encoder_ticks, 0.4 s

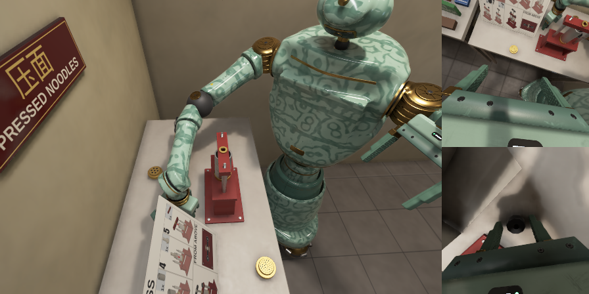R joints 81 17 -84 53 103 -94 -131, 619 -161 17, 0 0 -100, 27 -96 0, 56. L joints 87 69 -31 137 -119 121 -13, 388 248 378, 44 -30 -85, -62 -78 -5, 110. Torso joints 270. Base. Camera 806 177 734, -52 -47 -71, -67 74 0
2970,2243,1090,2650,3226,977,555,56,3032,2831,1694,3602,693,3429,1895,110,270,0,0,2048

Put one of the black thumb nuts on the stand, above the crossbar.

2971,2242,1090,2650,3227,976,555,29,3032,2831,1694,3602,693,3429,1895,110,269,0,0,2048
